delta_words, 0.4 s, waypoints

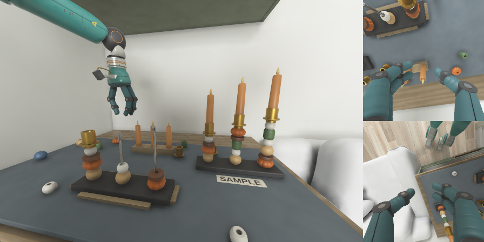R 254 -45 55, 1 100 0, -91 1 42, 34, tips 0 -26 146, 12 25 147, -12 25 147. L -219 49 448, 2 100 1, -91 1 42, 42, tips 0 30 146, 12 -29 146, -12 -29 147. Base. Head 46 11. Camera 249, 0 19 98, 100 0 0

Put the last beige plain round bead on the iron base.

R right 0 close 1t500501500i500500500m500500500 L left 139 down 54 away 59 tipaway 6 ccw 18 tipright 4 open 1t500500500i500500500m500500500 B500500500
